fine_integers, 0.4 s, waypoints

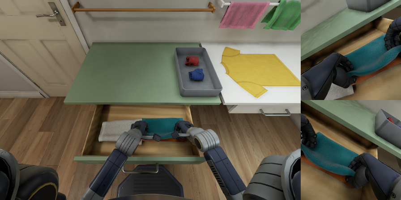R 337 -146 721, -8 20 -98, 100 0 -8, 25, tips 15 28 124, 20 67 125, 4 67 125, -12 66 121, -28 68 109. L 338 24 726, -2 -21 -98, -100 0 2, 23, tips 15 -28 124, 21 -66 125, 4 -66 125, -13 -65 121, -27 -67 109. Base. Head 0 55. Camera 103 0 1381, 57 0 -82, 0 -100 0
33668,-14563,72065,-20842,-20716,-1305,2465,1477,2767,12429,2034,6721,12497,358,6744,12501,-1221,6575,12140,-2802,6763,10936,33772,2355,72584,21055,-21017,2035,2300,1480,-2774,12437,2102,-6567,12508,428,-6580,12515,-1273,-6549,12137,-2743,-6739,10907,0,0,0,-5,9607

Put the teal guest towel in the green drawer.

33025,-14559,72078,-20873,-20754,-1409,3635,1462,2058,12421,2073,7288,12485,381,7250,12496,-1222,7379,12140,-2729,7557,10938,33099,2361,72519,21064,-21032,2050,3755,1471,-2177,12435,2101,-7192,12504,411,-7704,12486,-1277,-7344,12133,-2742,-7392,10906,-2,-1,0,0,9607
